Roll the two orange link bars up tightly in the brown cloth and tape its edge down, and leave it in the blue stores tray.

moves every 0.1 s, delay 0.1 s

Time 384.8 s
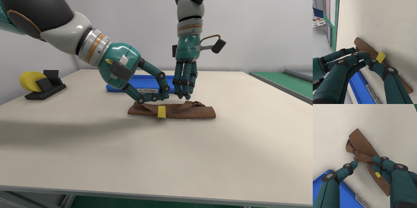C535 R525540323511598483437494422033t500474646i512525646m488525646e558471270 L503534307575565515441575472000t500506645i512497646m488497646e388477300 E526534

R503500505504517497500e499496500
R503501504502518499500e500497500
R502501504502518500500e501500500
R501502504502518501500e503503499
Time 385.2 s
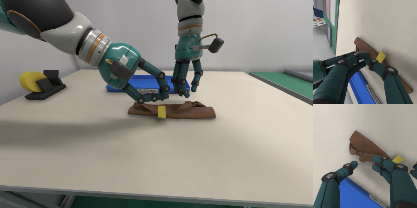C535 R527540324513598485421501438033t500474646i512525646m488525646e558470270 L504534307575564515441575472000t500506645i512497646m488497646e388477300 E526534

R502501504502518501500e503502499
R502504503502519501500e503503499
R502504504502519501500
R502503504502518501500
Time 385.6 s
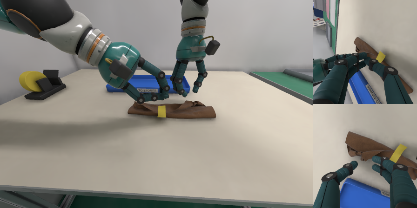C535 R527541326507599485407501462033t500474646i512525646m488525646e559471270 L504533307575565515441575472000t500506645i512497646m488497646e388477300 E526534

R501504503502518501500
R502504503503519501500
R502504503503518501500
R501505503502515501500
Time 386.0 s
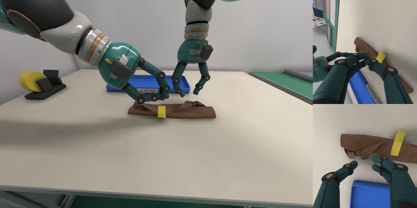C535 R528542328502599487401501489033t500474646i512525646m488525646e561473270 L504534307575564515441575472000t500506645i512497646m488497646e388477300 E526534

R500506502501511501500
R500508501501506501500
R500510500
R500512499500500500500
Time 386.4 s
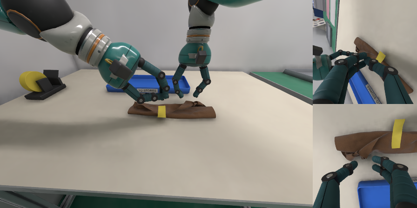C535 R528545328499599490400500506033t500474646i512525646m488525646e562475269 L504534307575565515441575472000t500506645i512497646m488497646e388477300 E526534

R500512498
R500512498
R500510499
hold
